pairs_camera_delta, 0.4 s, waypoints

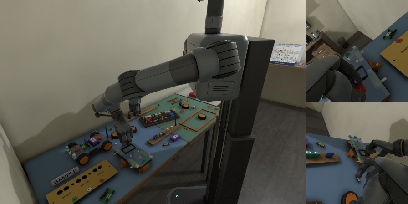R -99 74 1061, 4 91 42, -10 42 -90, 31, tips 17 14 109, 27 79 110, 6 44 75, -13 40 67. L -156 211 877, 3 90 43, -68 -30 67, 16, tips 18 -30 124, 25 -64 125, 6 -62 124, -13 -40 67. Base. Camera 632, -4 -91 -42

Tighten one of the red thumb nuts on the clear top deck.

R: position x=+0 y=+0 z=+0 rotation rx=+0.3 ry=-0.1 rz=-0.2 thumb thumb_x=+0 thumb_y=+0 thumb_z=+0 index index_x=+0 index_y=+0 index_z=+1 middle middle_x=+0 middle_y=+0 middle_z=+0 ring ring_x=+0 ring_y=+0 ring_z=+0 | L: position x=+1 y=+2 z=+1 rotation rx=+1.0 ry=+34.3 rz=+15.7 grip=-15 thumb thumb_x=-2 thumb_y=-2 thumb_z=-1 index index_x=+0 index_y=+3 index_z=-1 middle middle_x=+0 middle_y=+0 middle_z=+0 ring ring_x=+0 ring_y=+0 ring_z=+1 | base forward=+0 left=+0 turn_left=+0.0
